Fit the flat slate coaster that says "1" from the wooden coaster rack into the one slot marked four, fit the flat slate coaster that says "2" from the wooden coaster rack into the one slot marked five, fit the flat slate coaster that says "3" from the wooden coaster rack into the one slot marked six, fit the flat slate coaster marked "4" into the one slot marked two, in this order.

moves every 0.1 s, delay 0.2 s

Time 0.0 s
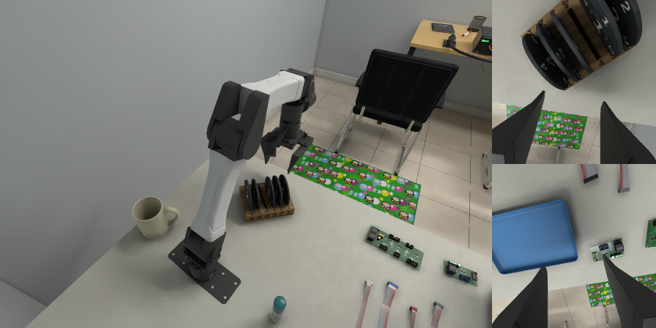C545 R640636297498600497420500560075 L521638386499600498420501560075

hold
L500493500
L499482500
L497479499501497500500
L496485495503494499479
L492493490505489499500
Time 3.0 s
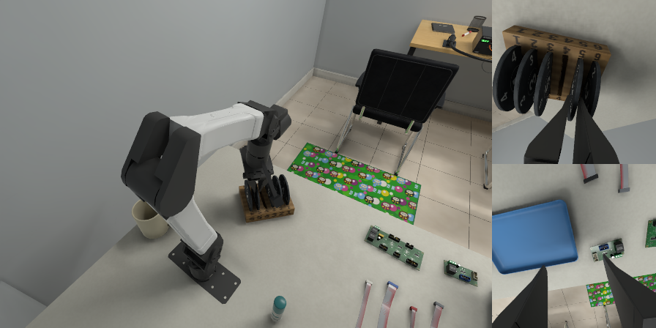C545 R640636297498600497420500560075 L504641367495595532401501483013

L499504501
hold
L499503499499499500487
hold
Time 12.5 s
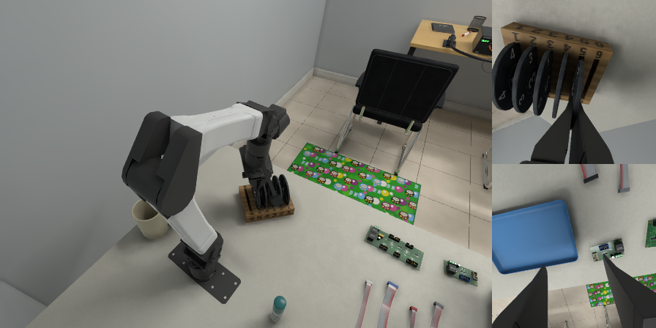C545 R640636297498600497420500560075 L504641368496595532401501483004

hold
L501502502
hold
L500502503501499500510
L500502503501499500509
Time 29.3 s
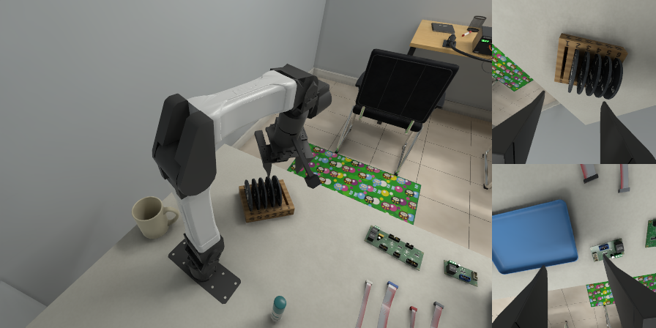C545 R640636297498600497420500560075 L522621364496595531402502483075

hold
hold
hold
hold
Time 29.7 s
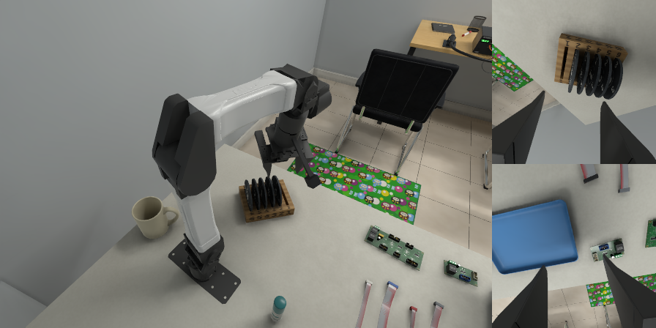C545 R640636297498600497420500560075 L522621364496595531402502483075

done
